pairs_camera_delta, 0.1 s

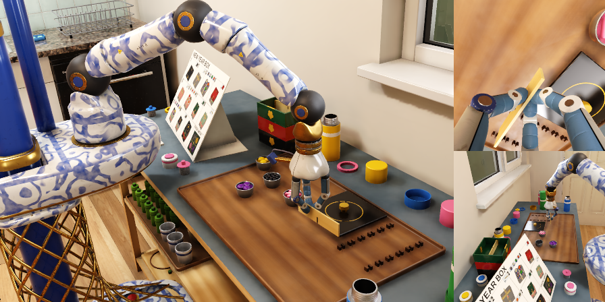R 197 132 1177, 8 90 42, 84 -29 46, 0, tips 0 -10 146, 5 4 145, -4 4 146. Base. Camera 725, -8 -90 -43

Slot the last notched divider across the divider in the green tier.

position x=-1 y=-6 z=+6 rotation rx=-0.1 ry=-1.4 rz=-0.6 grip=+35 thumb thumb_x=+0 thumb_y=+27 thumb_z=-19 index index_x=-31 index_y=-19 index_z=-30 middle middle_x=+30 middle_y=-19 middle_z=-31 | base forward=+0 left=+0 turn_left=+0.0
